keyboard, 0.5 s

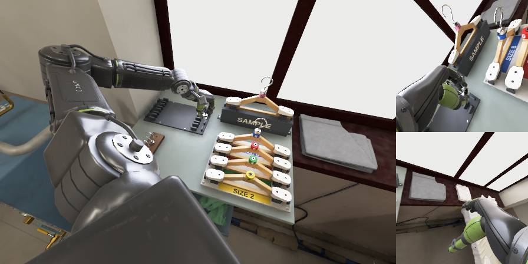R 517 239 154, 0 100 0, 81 0 59, 96, tips 15 -12 123, 21 106 124, 4 106 125, -13 107 122, -28 104 102. L 30 508 561, 1 100 2, -79 2 -62, 18, tips 16 -28 124, 23 -62 126, 6 -60 125, -10 -43 56, -22 -42 51. Base. Head 54 48. Camera 638, 0 74 67, 100 0 0

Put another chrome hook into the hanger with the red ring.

L> d63 r15 s28 q29 x15
